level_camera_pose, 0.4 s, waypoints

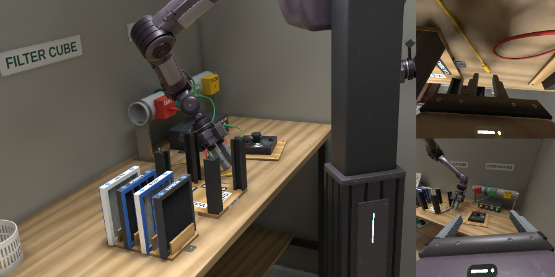R 475 380 1623, -98 7 16, 15 -17 97, 110. L 18 581 1431, 49 82 -29, 50 0 86, 32. Base. Camera 1425, -2 33 94, 100 8 0
R619595656402507516515483597110 L504645608549582471550500586032 B500500500

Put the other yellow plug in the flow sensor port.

L505652608552582475544500590032
